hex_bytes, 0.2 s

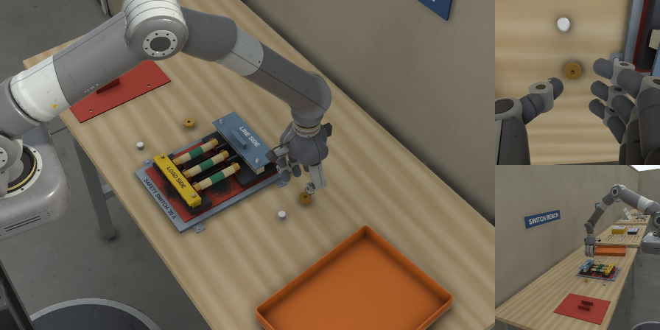R 81 1351 1132, -2 100 3, -48 -3 88, 35, tips 0 -31 176, 30 27 178, 0 28 178, -30 28 178. Base. Camera 2293, -3 75 66, 100 4 0

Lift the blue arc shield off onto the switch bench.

87996A6FE8177E0AACCB88008008008008118008008008008008097FD800800800
